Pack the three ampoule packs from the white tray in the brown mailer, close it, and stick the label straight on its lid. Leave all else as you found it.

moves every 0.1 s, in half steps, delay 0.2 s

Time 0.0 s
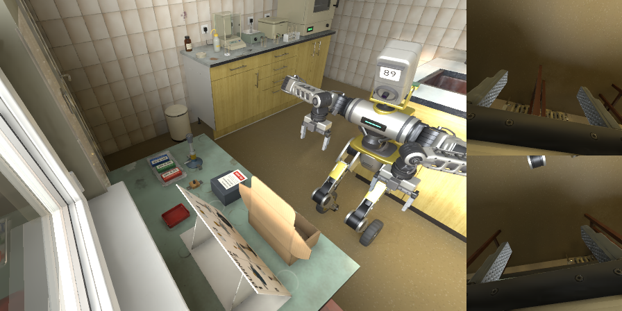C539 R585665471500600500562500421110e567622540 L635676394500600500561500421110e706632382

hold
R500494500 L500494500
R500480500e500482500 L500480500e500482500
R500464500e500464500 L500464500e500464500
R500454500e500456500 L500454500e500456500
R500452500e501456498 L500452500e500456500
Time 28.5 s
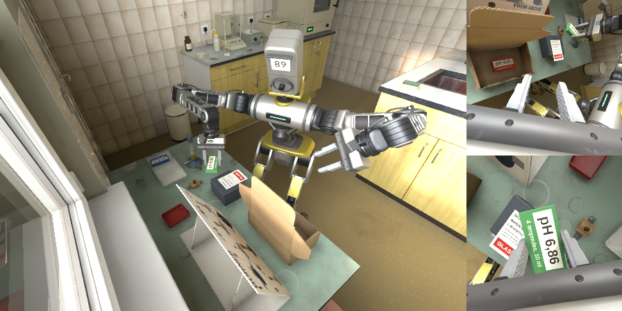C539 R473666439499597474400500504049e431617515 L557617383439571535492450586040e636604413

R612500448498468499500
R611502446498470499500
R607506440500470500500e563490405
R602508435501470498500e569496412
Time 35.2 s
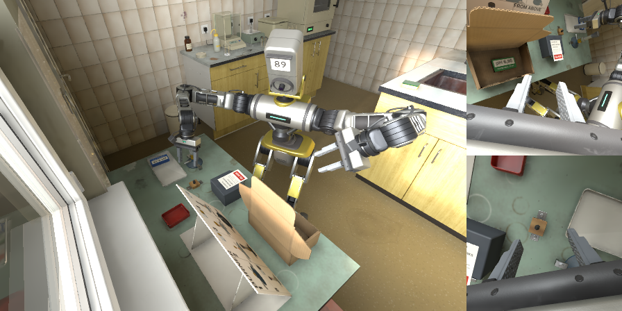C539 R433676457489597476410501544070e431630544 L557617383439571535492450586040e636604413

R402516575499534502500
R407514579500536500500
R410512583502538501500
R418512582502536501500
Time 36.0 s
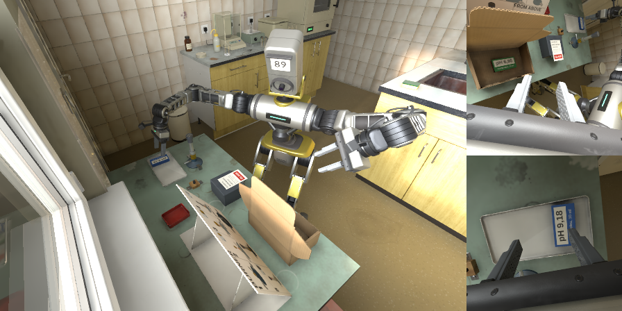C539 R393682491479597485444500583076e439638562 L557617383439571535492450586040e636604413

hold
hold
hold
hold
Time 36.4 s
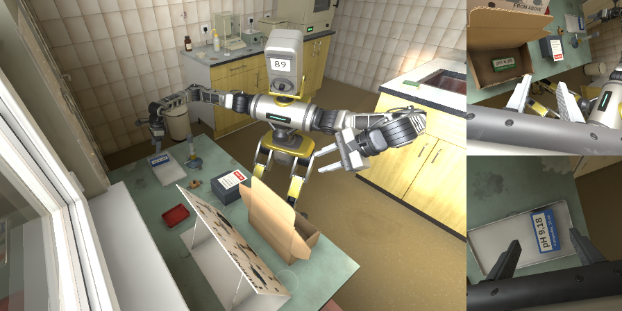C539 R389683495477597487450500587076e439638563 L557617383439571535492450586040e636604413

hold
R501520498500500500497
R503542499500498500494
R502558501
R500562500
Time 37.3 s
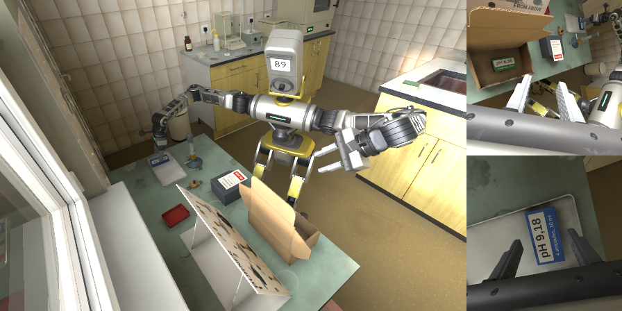C539 R389698495478597487449500586070e439638563 L557617383439571535492450586040e636604413

R500518500
R500506500
hold
R500500500500500500476
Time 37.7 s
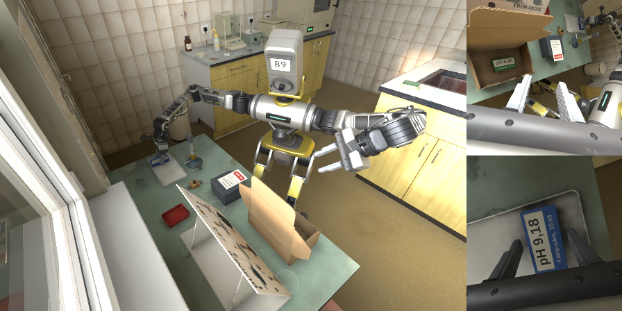C539 R389704495478597486449500586070e439638563 L557617383439571535492450586040e636604413

hold
hold
hold
hold
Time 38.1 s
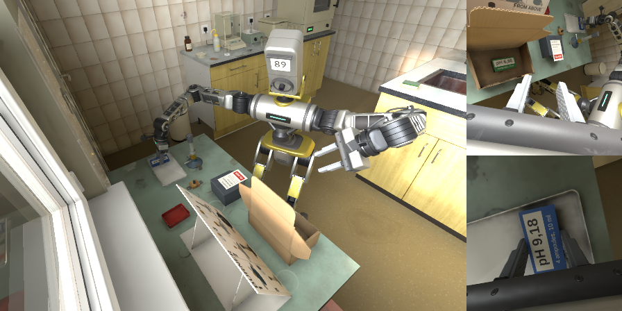C539 R389704495478597487449500586049e439638563 L557617383439571535492450586040e636604413

hold
R500474500
R501448498500498500500
R507430488500492500500
R517424475500484500500
R534424452502468501500
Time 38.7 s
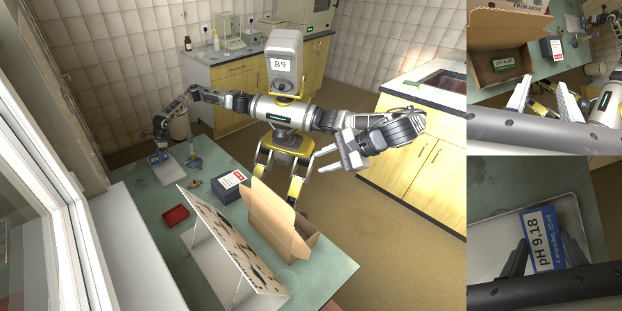C539 R390698494478597486448500586049e439638563 L557617383439571535492450586040e636604413

R547428431502454501500
R559434423500448500500
R569438421498446499500
R578444425500448500500
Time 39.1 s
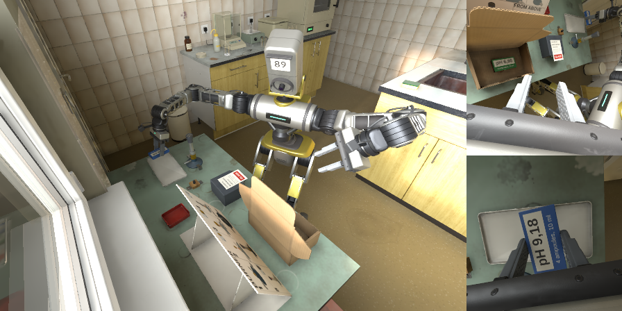C539 R398680482482597481426500568049e436636557 L557617383439571535492450586040e636604413

R588450429500452500500
R594458434500458500500e487474455
R601464439500462500500e488470458
R605470445500466500500
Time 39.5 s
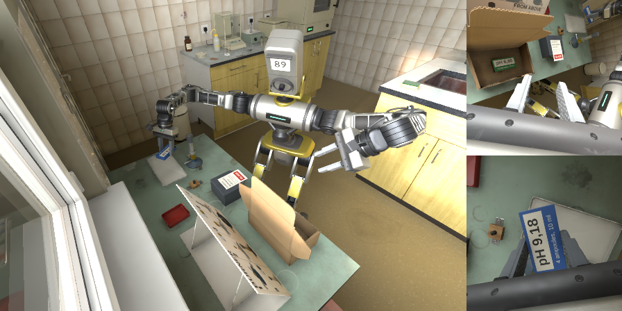C539 R414669468490597476408500539049e433633550 L557617383439571535492450586040e636604413

R607480449501468498500
R611486450499472497500
R612490453498476499500
R614496454500478500500e499470428
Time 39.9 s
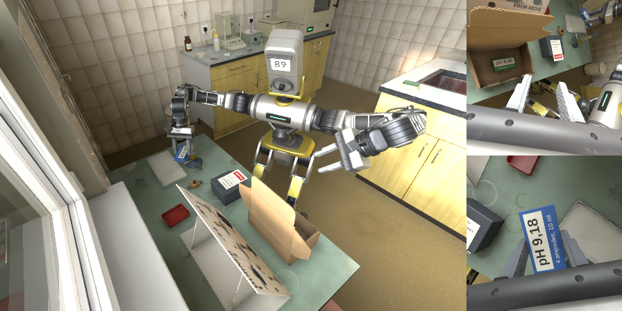C539 R440662454497597474400500509049e430626535 L557617383439571535492450586040e636604413

R614500454501480498500e504466421
R612504453499482497500
R609506454498482499500
R608510451500482500500
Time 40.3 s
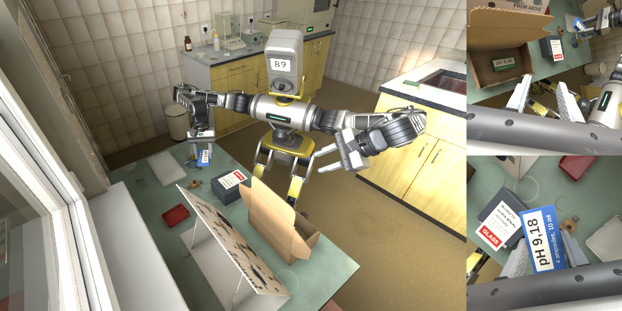C539 R463661444501597474400500495049e430621522 L557617383439571535492450586040e636604413

R608514447500484500500
R605516443500484500500e545480397
R602518440498484499500
R599520434498484499500
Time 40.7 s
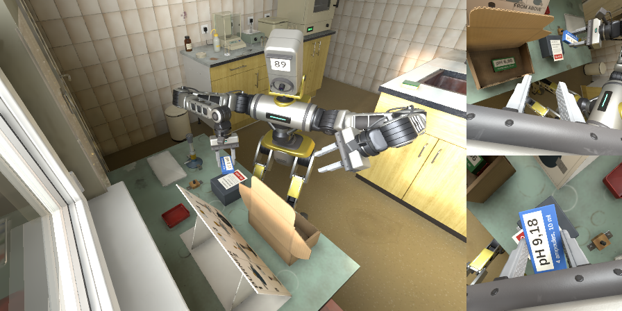C539 R487664433504597475402499481049e436616500 L557617383439571535492450586040e636604413

R595522428498482499500
R589524421498480499500
R582524416498480499500
R575524408498480499500
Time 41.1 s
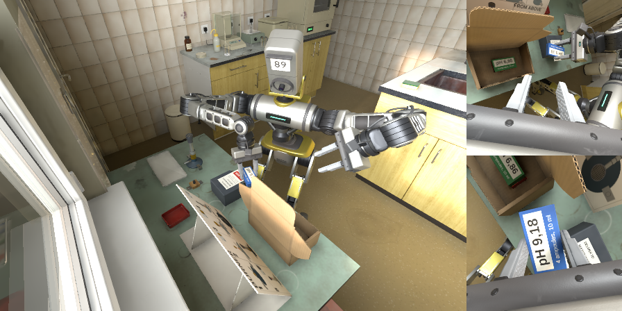C539 R510668419508597476405500469049e449615477 L557617383439571535492450586040e636604413

R565524402498478499500
R554524401497476501500
R544522408497478501500
R532516427498484499500
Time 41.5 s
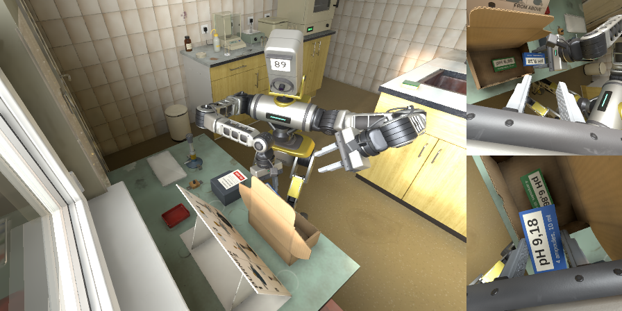C539 R529675397513597478413500452049e473622458 L557617383439571535492450586040e636604413

R518510449498488499500
R506504472
hold
hold
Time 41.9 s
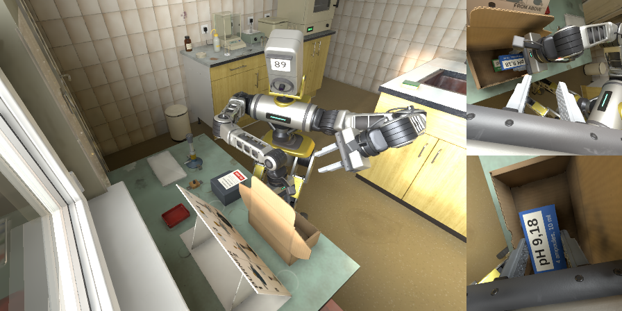C539 R536678384515597479419500442049e484626453 L557617383439571535492450586040e636604413

hold
hold
hold
R494526499502500501500
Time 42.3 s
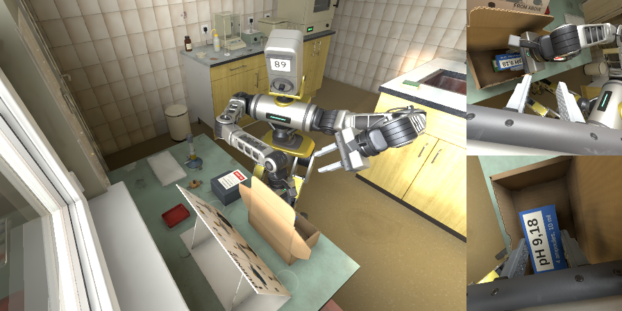C539 R536678383515596479419500442049e485627453 L557617383439571535492450586040e636604413

R492552499
R494562498
R496558498
R500548500
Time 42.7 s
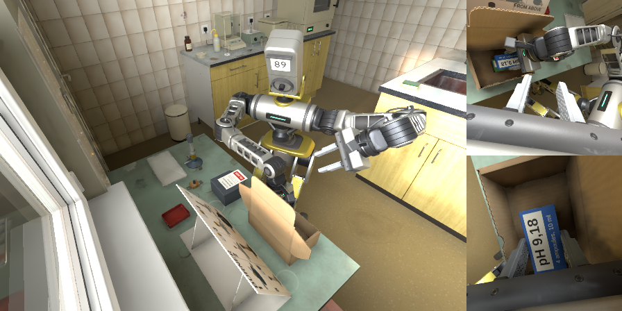C539 R535687382515597479419500442049e484631452 L557617383439571535492450586040e636604413

R499534502499500502512
R500518500
hold
R500500500
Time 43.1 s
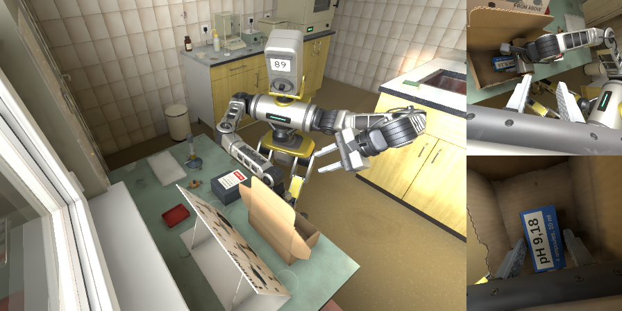C539 R535695382514597479419499442061e484635452 L557617383439571535492450586040e636604413

hold
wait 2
R500476500
R500452500
R501436503
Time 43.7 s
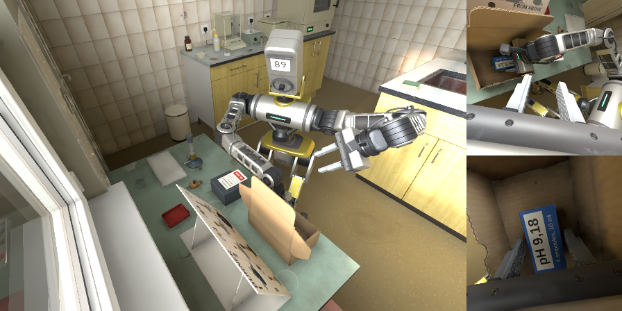C539 R535693382514597479419499442061e484634452 L557617383439571535492450586040e636604413

R499432506
R496442520501498498500
R490454539499494497494
R478452560496486494500
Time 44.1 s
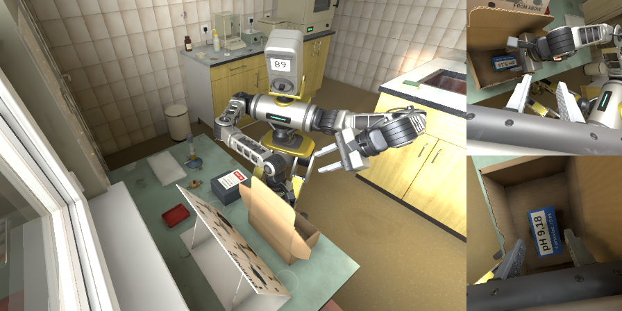C539 R534679384515597479419500441061e482627453 L557617383439571535492450586040e636604413

R464444574495476491488e408470547
R450438574491468490500
R442436569490464487494
R441438561490466487500
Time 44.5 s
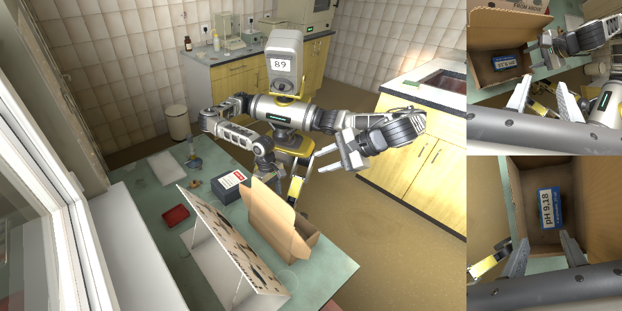C539 R528669397522595478428501431048e469622460 L557617383439571535492450586040e636604413

R442442553491470490500
R455456539494476493500
R469470526498484495500
R485486513499492497500
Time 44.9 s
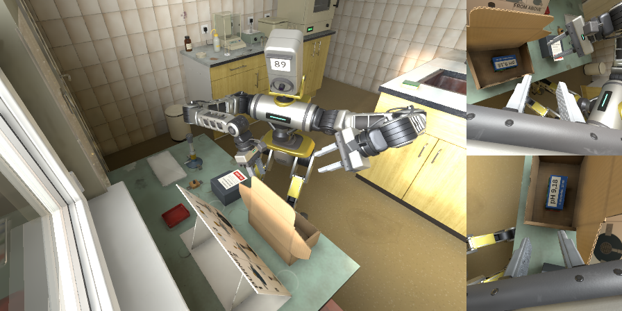C539 R515656410535591477446500416042e450621474 L557617383439571535492450586040e636604413

R496496505500496500497
R500500500502500501497
hold
R500502500500500500500
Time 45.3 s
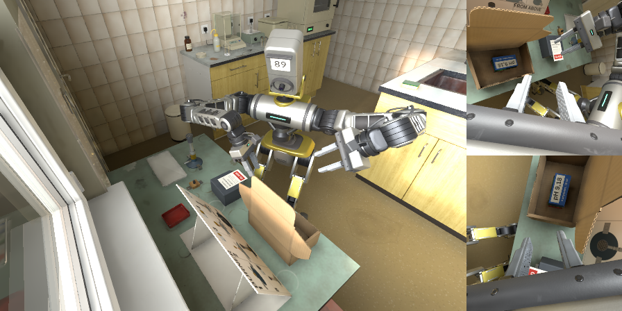C539 R513653413538590479451500413039e447621478 L557617383439571535492450586040e636604413

hold
hold
hold
B500500498
B500500494
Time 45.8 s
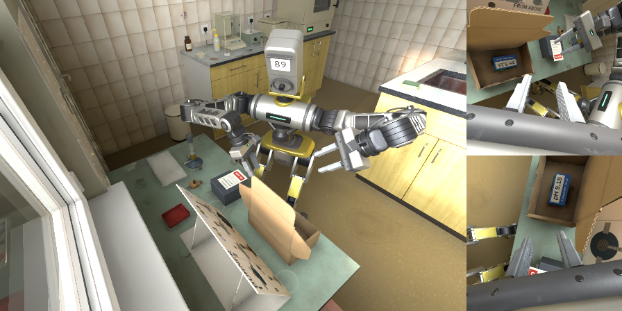C539 R513653413538590479451500413039e447622478 L557617383439571535492450586040e636604413

B500500488
B500500481
B500500474
L498500499 B500500468
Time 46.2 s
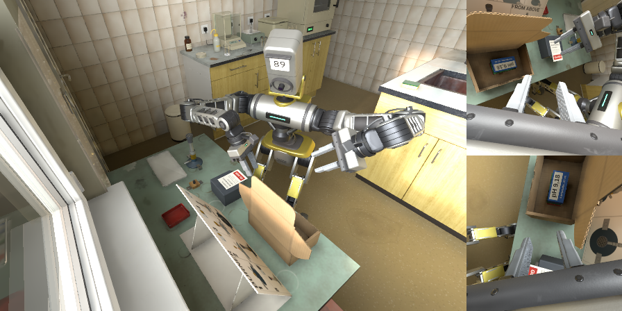C539 R510653414537590478448500414039e446622480 L554617383440571537494450586040e635604412

R497500501 B500500462
B500500457
L499500502 B500500451
L499500502 B500500446
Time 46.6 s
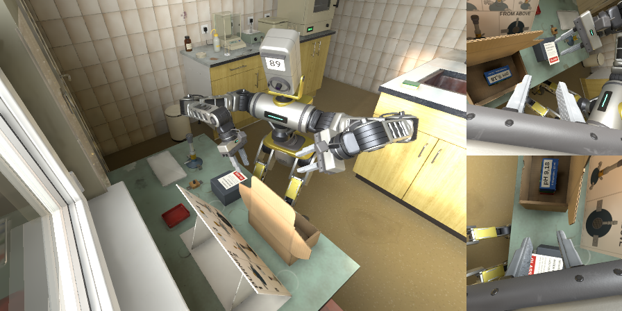C539 R499653420534590473438500421039e443622495 L538617384445571544505450587040e621604403

B500500441
B500500437
B500500433
B500500429
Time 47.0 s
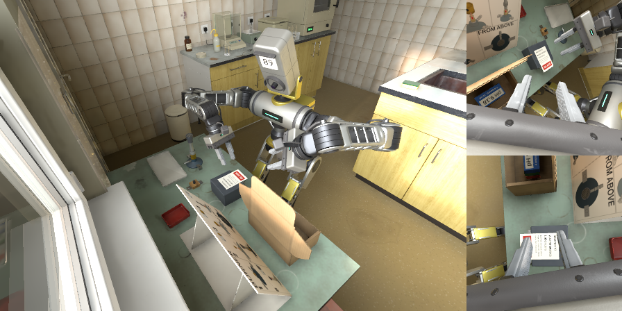C539 R484653433529590467425500434039e443622516 L516617390453571553520450584040e601604393

L498500499 B500500426
B500500423
L499500502 B500500421
B500500420
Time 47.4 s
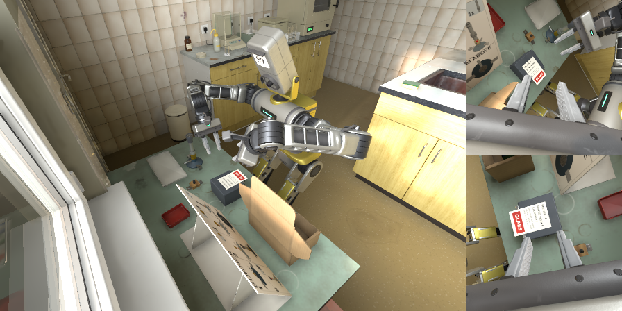C539 R468653451521590462412500453039e448622542 L490617402467571562539450577040e573604386

B500500418
B500500417
R499500502 B500500418
B500500419
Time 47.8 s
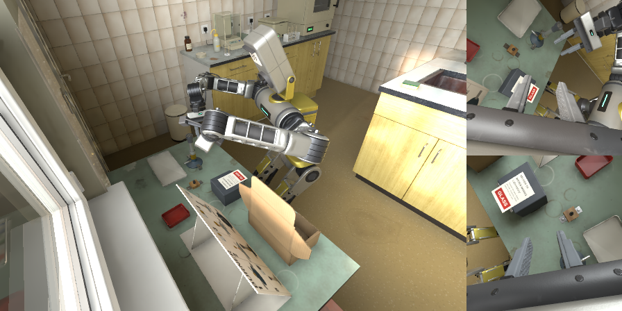C539 R458653472512590458404500473039e456622562 L468617420482571568555450567040e550604385

B500500419
B500500420
B500500422
B500500425
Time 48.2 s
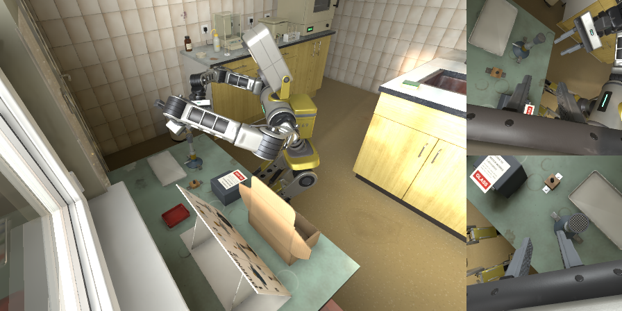C539 R452653499501590456400500499039e473622586 L449617445499571571570450551040e519604391

B500500428
B500500431
B500500435
B500500439
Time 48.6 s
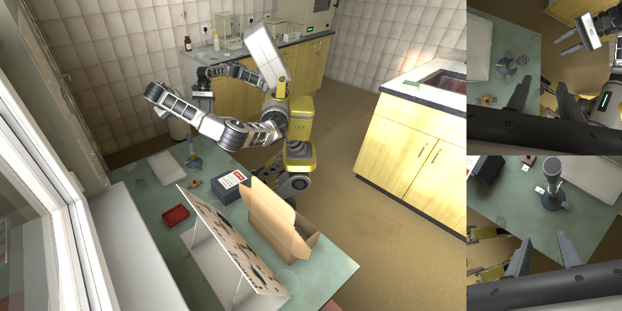C539 R453653523491590457402500522039e494622604 L438617472516571569580450533040e493604403

L501500498 B500500444
B500500449
R499500497 B500500454
B500500460
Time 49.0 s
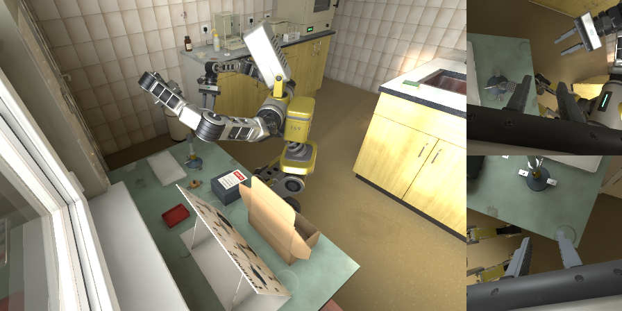C539 R458653542483590460408500539039e513622614 L433617495528571565585450518040e474604417

B500500466
B500500472
L499500497 B500500478
B500500484
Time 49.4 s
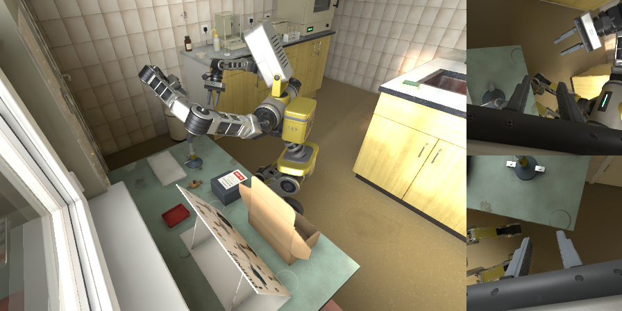C539 R463653554478590462414500551039e529622619 L433617511536571561586450507040e462604431

R499500497 B500500491
B499500497
B493500500
B484500500
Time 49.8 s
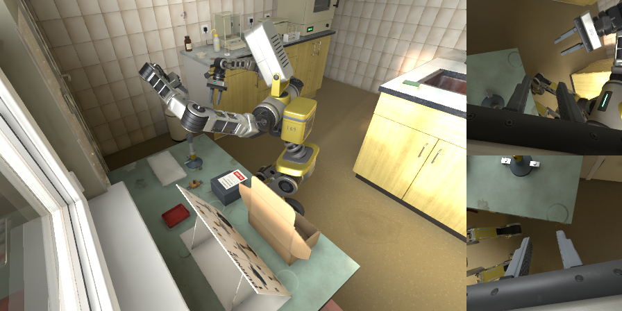C539 R464653557477590463416500554039e533622620 L433617515538571559587450504040e459604434

R503498499 L503498497 B474500500
B465500500
B457500500
B449500500
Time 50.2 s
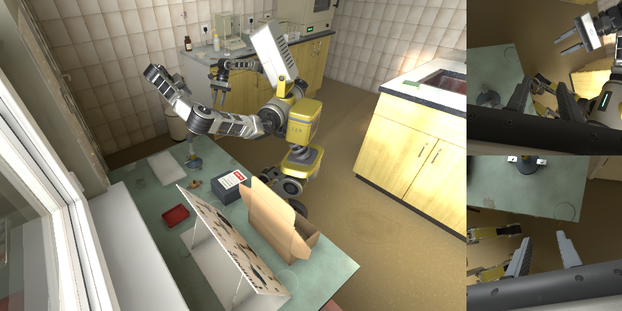C539 R473653551477590463415500553039e542622614 L441618509538571560587450504040e468604428

B443500500
B439500500
B436500500
B434500500
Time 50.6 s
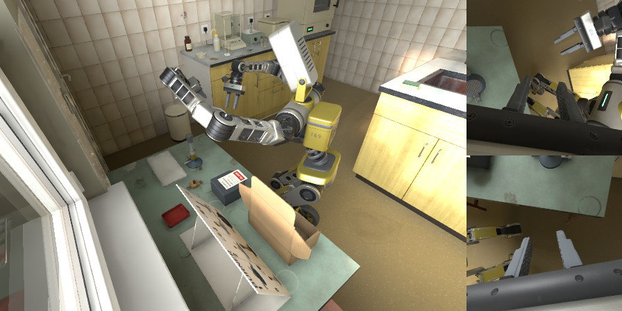C539 R491653540477590463415500553039e557622604 L460617497538571560587450504040e483604418

B434500500
B435500500
B438500500
B442500500
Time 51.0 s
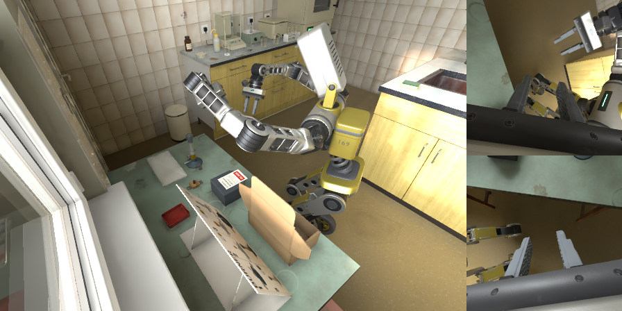C539 R519653522477590463415500553039e588622585 L488617479538571560587450504040e514604398

B447500500
B454500500
B462500500
B471500500
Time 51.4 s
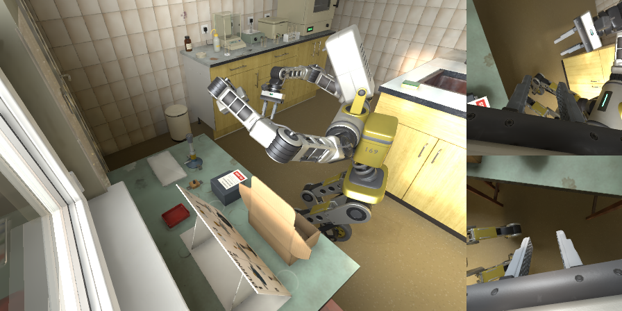C539 R540653509477590463416500553039e608622572 L508617466538571560587450504040e534604386

B480500500
B489500500
B497500502
B501500508
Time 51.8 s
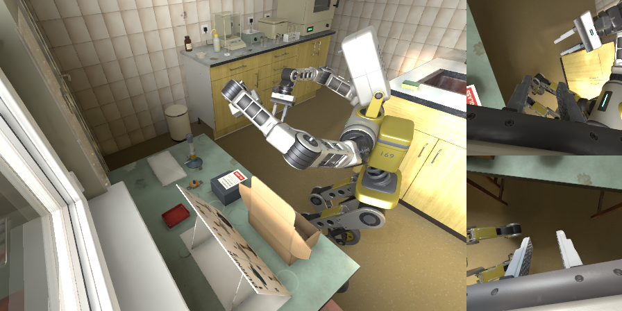C539 R548653504477590463416500553039e616622567 L516617461538571560587450504040e543604380

B501500515
B500500524
B499500532
B499500539
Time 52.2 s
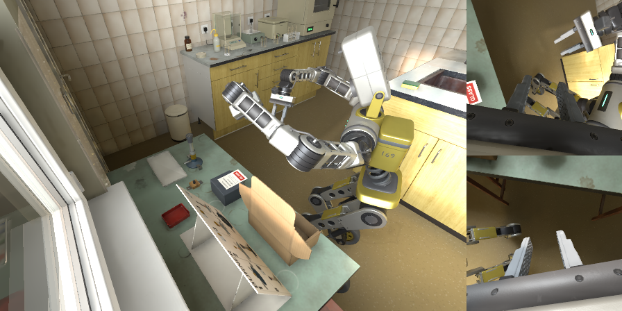C539 R545653500478590462413500550039e611622566 L516617456535571561586450508040e546604376

L499500497 B500500546
R501500498 B500500552
R499500497 B500500558
B500500564
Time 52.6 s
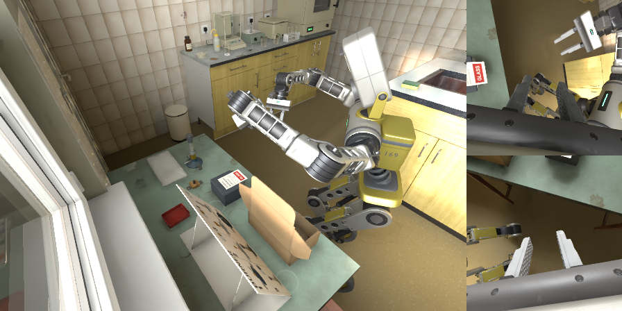C539 R540653486484590459407500537039e596622560 L517617438526571566584450520040e558604364

B500500569
B500500572
L503500499 B500500575
B500500578
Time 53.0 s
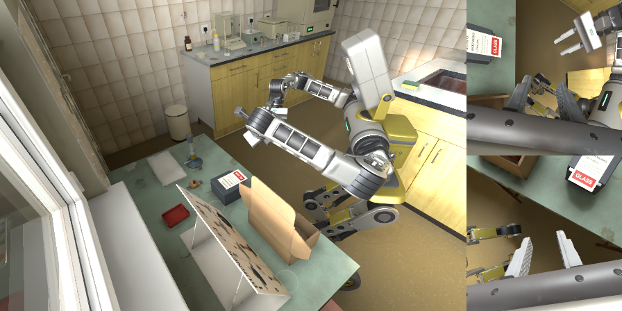C539 R536653467492590457402500520039e580622552 L522617416514571569579450535040e573604352

B500500580
B500500580
B500500580
B500500579
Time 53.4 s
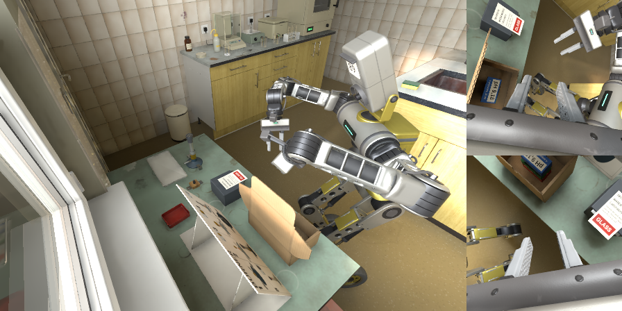C539 R536653441502590456400500495039e558622535 L535617388497571571569450553040e600604338

B500500578
B500500575
B500500572
B500500568
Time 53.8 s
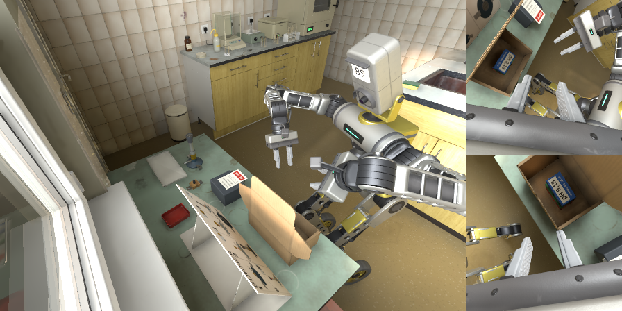C539 R544653413514590459405500468039e538622506 L557617362478571567552450570040e637604332

B500500563
B500500557
B500500551
L497500501 B500500545
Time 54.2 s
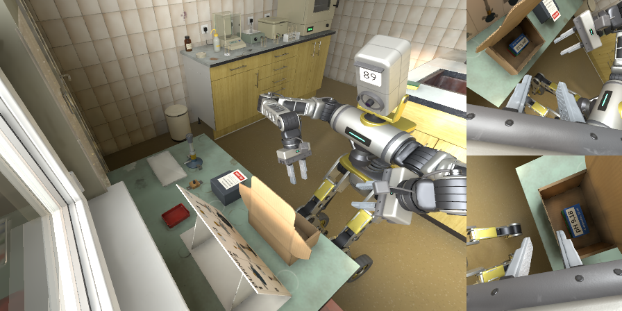C539 R553653397521590462412500452039e531622490 L575617349466571562538450578040e656604332

B500500538
R499500502 B500500530
B500500522
B500500514
